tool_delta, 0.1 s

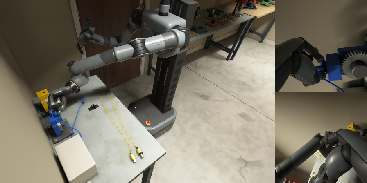R -261 474 895, 69 3 -73, -73 10 -68, 96, tips 17 -13 122, 29 106 124, 6 107 125, -18 107 121. L -364 629 493, 11 41 -90, 92 31 25, 0, tips 12 -37 122, 25 -60 125, 6 -45 64, -14 -43 57. Base. Camera 769, 3 69 72, 100 -5 0

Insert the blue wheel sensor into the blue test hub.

R498506500500500501500 L518506509499502503501t509469486i498531484m500500501r500500500
